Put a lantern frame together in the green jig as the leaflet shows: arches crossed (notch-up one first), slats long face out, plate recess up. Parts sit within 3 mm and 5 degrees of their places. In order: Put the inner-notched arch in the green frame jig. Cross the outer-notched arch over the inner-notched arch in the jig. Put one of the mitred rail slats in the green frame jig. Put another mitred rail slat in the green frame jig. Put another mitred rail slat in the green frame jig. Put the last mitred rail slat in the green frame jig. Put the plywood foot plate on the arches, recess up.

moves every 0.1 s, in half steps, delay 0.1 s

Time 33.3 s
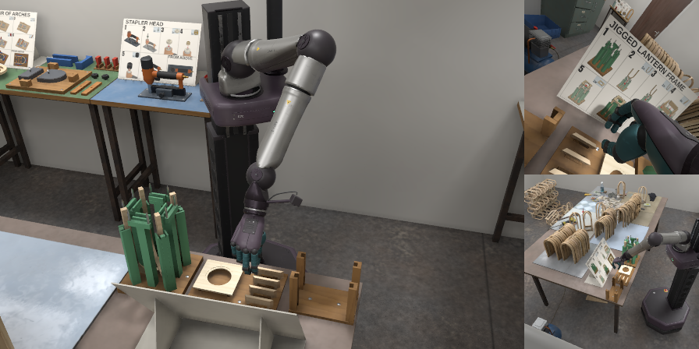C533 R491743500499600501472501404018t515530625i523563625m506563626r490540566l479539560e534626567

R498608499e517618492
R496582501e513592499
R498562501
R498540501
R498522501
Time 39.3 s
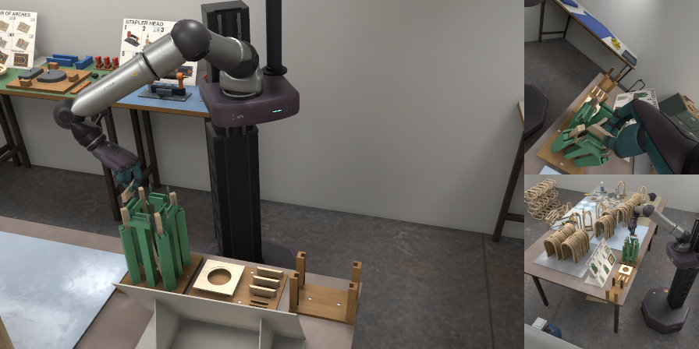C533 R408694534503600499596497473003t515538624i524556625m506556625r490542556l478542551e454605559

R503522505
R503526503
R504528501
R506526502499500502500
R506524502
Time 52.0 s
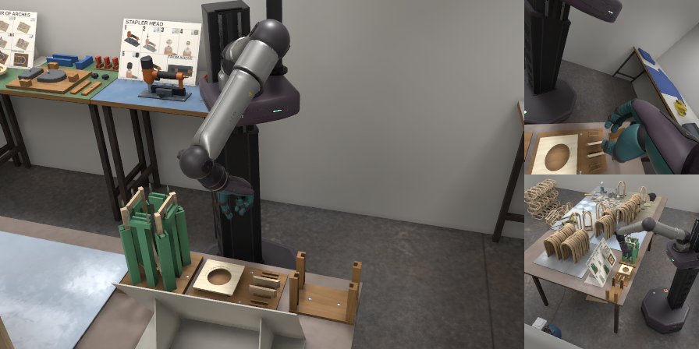C533 R481713521498600500567501574018t515530625i524563626m506564626r490540566l479539559e504609557

R584618479499418498500
R573634485499434498500
R559646487499452498500
R539656492
R522652496
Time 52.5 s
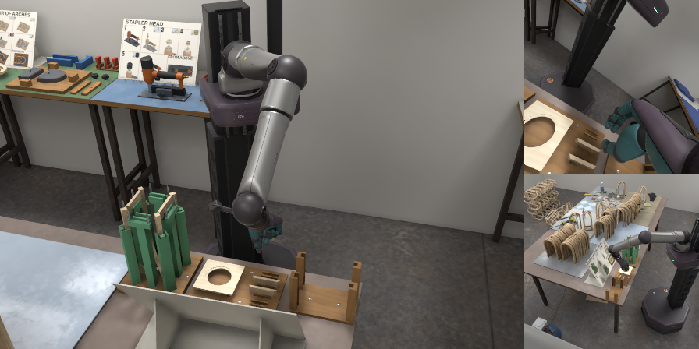C533 R496740517500600500529500596018t515530625i524563626m506564626r490540566l479539559e513632552

R508632500
R501606502
R499580502
R499560502
R499538502
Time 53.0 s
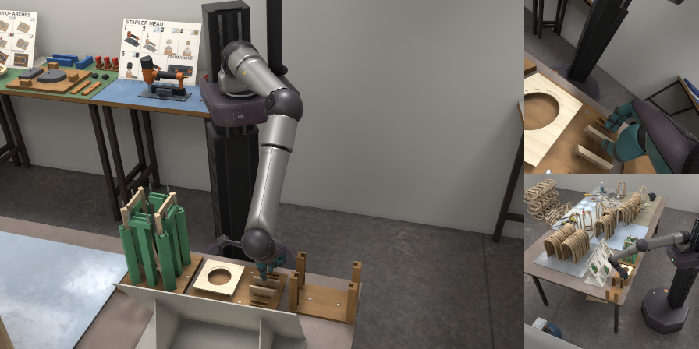C533 R497761517500600500528500596018t515530625i524563626m506564626r490540566l479539559e510648550

hold
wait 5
R498498501
hold
hold
R496500501500498500500t500506500i500494500m500494500
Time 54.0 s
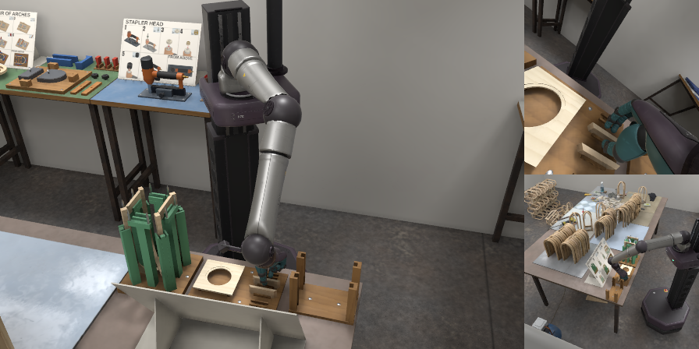C533 R497764517500600500528500596018t515530625i524563626m506564626r490540566l479539559e509652550

hold
R496502501t500506500i500494500m500494500
R498502501t500506499i500494499m500494499
Rt500506499i500494499m500494499
R499496502t501504499i499498499m500498499
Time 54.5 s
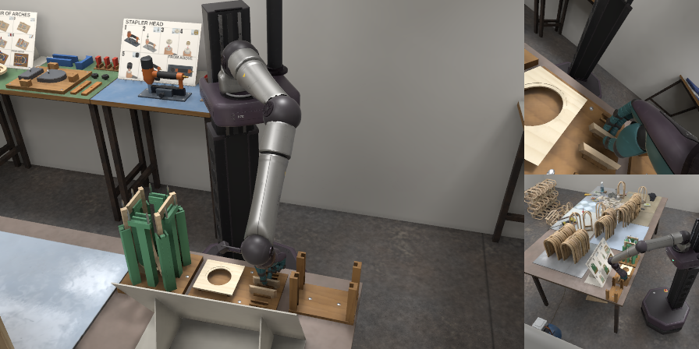C533 R496765517500600500528500596005t515536625i525556626m507556626r490540566l479539559e509652550

R499480502t501510497i498496499m499496498r500500498l500500499
R499458502t502515494i498494497m499494496r500500497l500500497
R498422501t502516494i498493497m499493496r500500497l501500497
R496390501500502500500t502514495r500500497l501501497
R485364502500510500500r500500497
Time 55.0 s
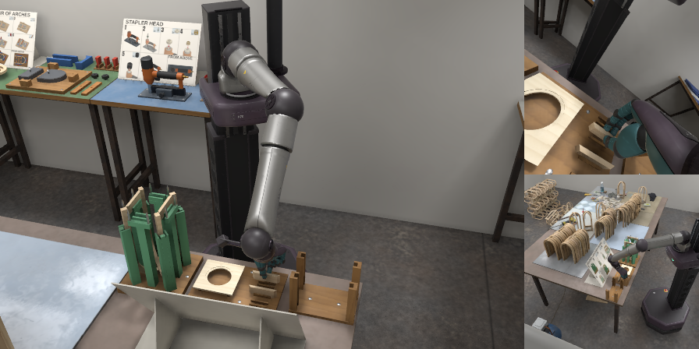C533 R496755517500600500528500596003t515538624i523556625m506556625r490540562l479539556e512644551

R474352503500524500500i499492497r500500497l500500498e493382511
R464362505500546500500r500500497l500500498
R457380505500566500500
R453400506500578500500t501514495r500501497l500501498
R451412505501584498500
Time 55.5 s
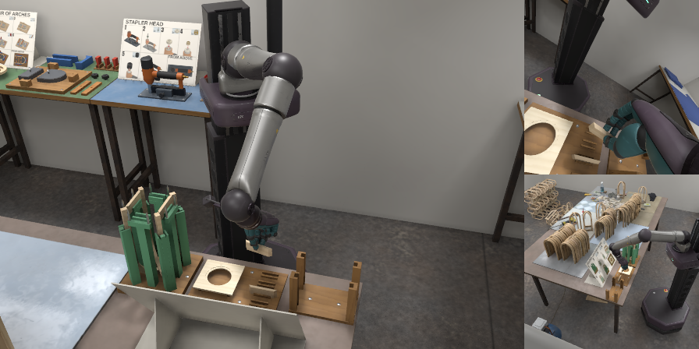C533 R490729517500600499556501583003t515538624i524556625m506556625r490540558l479540553e508621553

R449420505501586498500
R449424505501586498500r500501499l500501499
R447426504500586500500
R447426506498586499500
R448426507498586499500r499501499
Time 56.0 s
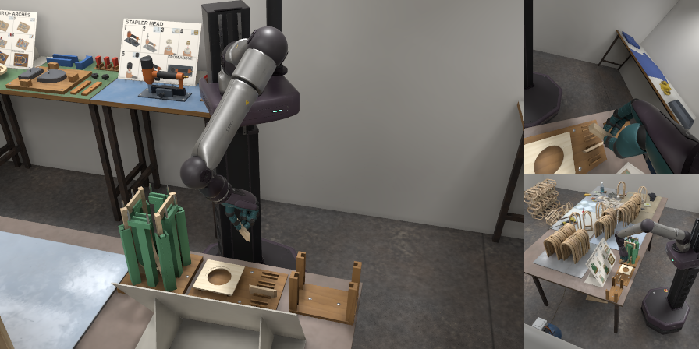C533 R481715518500600499591501542003t515538624i524556625m506556625r490542557l478541551e501610556

R447426506498586499500
R448426507499586498500
R447426506499586498500
R443428505499586498500
R441432505498586499500
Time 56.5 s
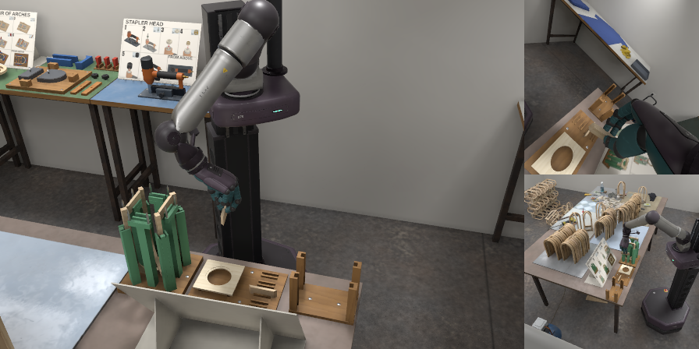C533 R469699519500600498597500477003t515538624i524556625m506556625r490542556l478541551e495593565

R434438505498586499500
R428446505498586499500
R422454506499586498500
R418464505499586498500
R414474504499586498500
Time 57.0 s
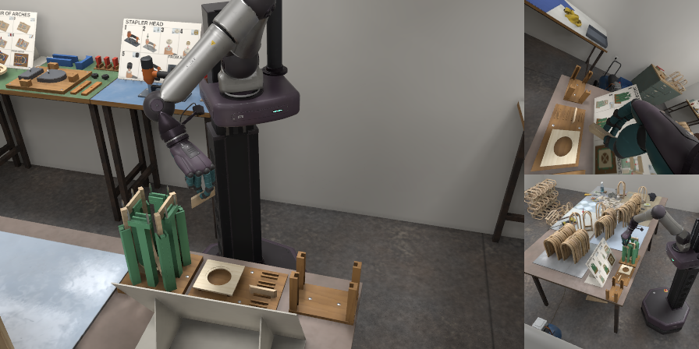C533 R455688519500600498567498425003t514538624i524556625m506556625r490542556l478541551e494584573

R412482503498586499500
R410490502498586499500
R410496502498586499500
R408498502498586499500
R404502503496584499500
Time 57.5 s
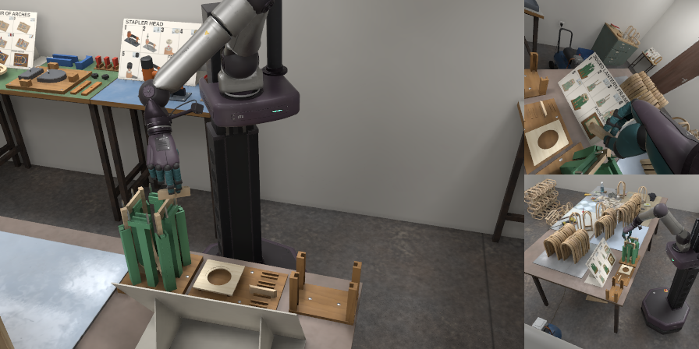C533 R437686519500600497512497401003t514538624i524556625m506556625r490542556l478541551e494582574

R392510502498576499500e494528469
R385522502498562499500e477540454
R406538501498540499500
R435546501
R468538504
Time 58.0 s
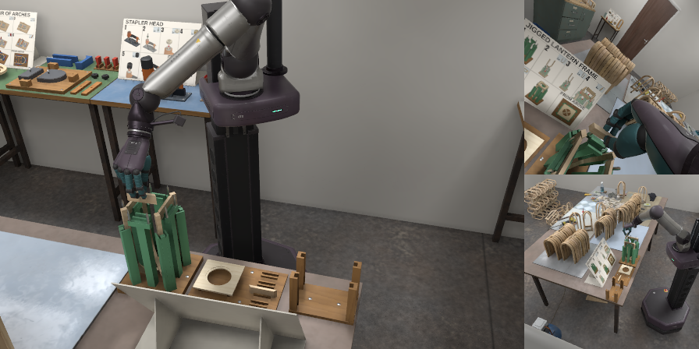C533 R417691518499600496473496404003t514538624i524556625m506556625r490542556l478541551e490589567

hold
hold
hold
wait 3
R501500502
hold
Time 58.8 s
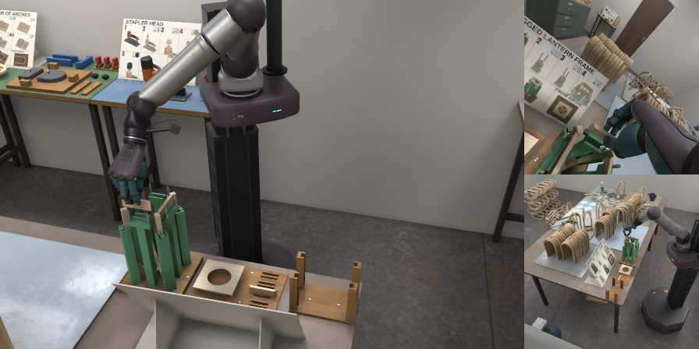C533 R416694518499600496473495404003t514538624i524556625m506556625r490542556l478541551e488591565

hold
R503508503504502499500
R505516504507502498500
R505524504507502498500
R503528503505502497500
R503528505
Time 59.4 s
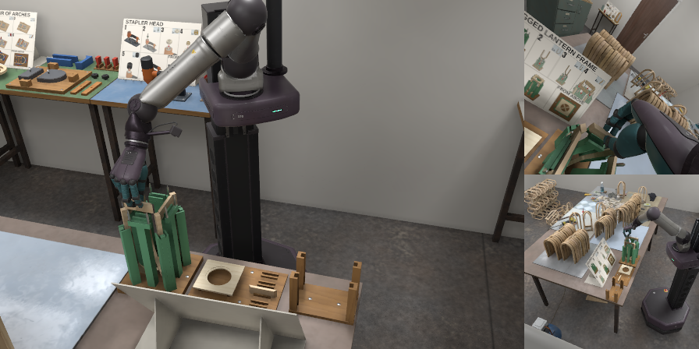C533 R417697519500600499472499404003t514538624i524556625m506556625r490542556l478541551e488593563

R500526506
R502526507
R501524504
R501522502
R499520502
